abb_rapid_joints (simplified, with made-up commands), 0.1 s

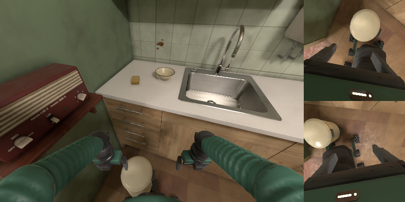R joints -13 -7 -11 139 -2 49 3, 313 -191 737, 0 0 -100, 0 -100 0, 110. L joints 4 -7 5 138 1 49 1, 313 189 736, 0 0 -100, 0 -100 0, 110. Torso joints 364. Base. Head 0 41. Camera 116 0 1360, 75 0 -66, 0 -100 0
T_ROB_R: MoveAbsJ [-12.6,-7.3,-10.7,138.5,-1.7,48.7,3.1], v10, fine, tool0;
T_ROB_R: g_MoveTo 110.0;
T_ROB_L: MoveAbsJ [3.5,-7.0,5.0,138.5,0.9,48.6,0.8], v10, fine, tool0;
T_ROB_L: g_MoveTo 110.0;
Set_torso [364.3];
Set_base [0.0,0.0,0.0];
Set_head [-0.1,41.2];

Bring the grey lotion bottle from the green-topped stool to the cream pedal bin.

T_ROB_R: MoveAbsJ [-12.6,-8.1,-10.5,139.0,-1.9,48.8,3.3], v40, fine, tool0;
T_ROB_L: MoveAbsJ [3.5,-7.8,4.9,138.9,0.9,48.7,0.7], v40, fine, tool0;
Set_base [-6.2,0.0,0.5];
Set_head [0.0,41.2];
